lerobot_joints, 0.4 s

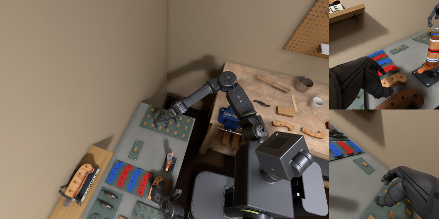R joints 111 60 -123 109 72 -37 57, 556 -222 109, 1 23 -97, 99 12 4, 40, tips 13 15 105, 20 67 106, 5 67 106, -8 34 55, -18 32 50. L joints 107 58 -124 128 42 -37 96, 474 122 84, 0 -40 -92, -99 12 -5, 24, tips 13 -14 104, 13 -64 106, 6 -36 62, -8 -34 55, -18 -33 50. Torso joints 740. Base. Camera 409 237 1122, 14 -50 -86, -97 -25 -1
{"right_j1.pos": 111.5, "right_j2.pos": 59.9, "right_j3.pos": -122.7, "right_j4.pos": 108.7, "right_j5.pos": 71.8, "right_j6.pos": -37.2, "right_j7.pos": 56.9, "right_grip.pos": 49, "right_thumb_x.pos": 12.8, "right_thumb_y.pos": 14.8, "right_thumb_z.pos": 104.6, "right_index_x.pos": 19.9, "right_index_y.pos": 66.8, "right_index_z.pos": 105.6, "right_middle_x.pos": 5.0, "right_middle_y.pos": 67.5, "right_middle_z.pos": 105.6, "right_ring_x.pos": -8.3, "right_ring_y.pos": 33.9, "right_ring_z.pos": 55.5, "right_little_x.pos": -17.7, "right_little_y.pos": 32.5, "right_little_z.pos": 49.8, "left_j1.pos": 106.6, "left_j2.pos": 57.9, "left_j3.pos": -124.0, "left_j4.pos": 127.9, "left_j5.pos": 41.9, "left_j6.pos": -37.1, "left_j7.pos": 96.2, "left_grip.pos": 29, "left_thumb_x.pos": 12.7, "left_thumb_y.pos": -14.1, "left_thumb_z.pos": 104.1, "left_index_x.pos": 12.9, "left_index_y.pos": -64.5, "left_index_z.pos": 105.7, "left_middle_x.pos": 5.6, "left_middle_y.pos": -36.3, "left_middle_z.pos": 62.0, "left_ring_x.pos": -8.1, "left_ring_y.pos": -33.8, "left_ring_z.pos": 55.4, "left_little_x.pos": -18.3, "left_little_y.pos": -33.1, "left_little_z.pos": 49.8, "t1.pos": 740.0, "forward.pos": 0.0, "left.pos": 0.0, "turn_left.pos": 0.0}

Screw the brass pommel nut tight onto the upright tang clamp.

{"right_j1.pos": 102.8, "right_j2.pos": 57.2, "right_j3.pos": -120.2, "right_j4.pos": 83.4, "right_j5.pos": 96.7, "right_j6.pos": -33.2, "right_j7.pos": 11.5, "right_grip.pos": 44, "right_thumb_x.pos": 12.3, "right_thumb_y.pos": 14.6, "right_thumb_z.pos": 104.9, "right_index_x.pos": 19.9, "right_index_y.pos": 63.9, "right_index_z.pos": 105.6, "right_middle_x.pos": 5.0, "right_middle_y.pos": 63.9, "right_middle_z.pos": 105.1, "right_ring_x.pos": -8.3, "right_ring_y.pos": 34.0, "right_ring_z.pos": 55.1, "right_little_x.pos": -17.8, "right_little_y.pos": 33.3, "right_little_z.pos": 50.1, "left_j1.pos": 106.6, "left_j2.pos": 57.9, "left_j3.pos": -124.0, "left_j4.pos": 127.9, "left_j5.pos": 42.0, "left_j6.pos": -37.1, "left_j7.pos": 96.2, "left_grip.pos": 29, "left_thumb_x.pos": 12.6, "left_thumb_y.pos": -14.1, "left_thumb_z.pos": 104.1, "left_index_x.pos": 12.8, "left_index_y.pos": -64.6, "left_index_z.pos": 105.7, "left_middle_x.pos": 5.6, "left_middle_y.pos": -36.5, "left_middle_z.pos": 61.7, "left_ring_x.pos": -8.1, "left_ring_y.pos": -33.8, "left_ring_z.pos": 54.7, "left_little_x.pos": -18.2, "left_little_y.pos": -33.1, "left_little_z.pos": 49.9, "t1.pos": 740.0, "forward.pos": -0.1, "left.pos": -0.1, "turn_left.pos": 0.0}
